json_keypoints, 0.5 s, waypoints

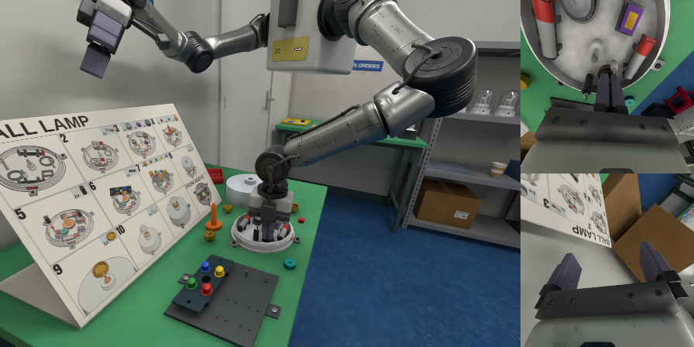R 661 185 402, 35 55 -76, -24 83 50, 94. L 362 368 38, 0 0 -100, -73 68 0, 2. Base. Camera 654 778 380, -49 -79 -36, -86 51 7
{"right": {"points": [620.0, 119.0, 493.6, 675.0, 137.5, 374.1, 647.8, 232.7, 430.7]}, "left": {"points": [362.0, 367.7, 158.3, 353.9, 375.4, 38.3, 369.7, 360.6, 38.3]}, "base": [0.0, 0.0, 0.000]}

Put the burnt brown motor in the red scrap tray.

{"right": {"points": [619.9, 119.2, 493.8, 675.0, 137.7, 374.3, 647.8, 232.9, 430.8]}, "left": {"points": [362.0, 365.8, 195.0, 354.4, 373.1, 75.0, 369.3, 359.2, 75.0]}, "base": [-0.1, 0.0, 0.000]}
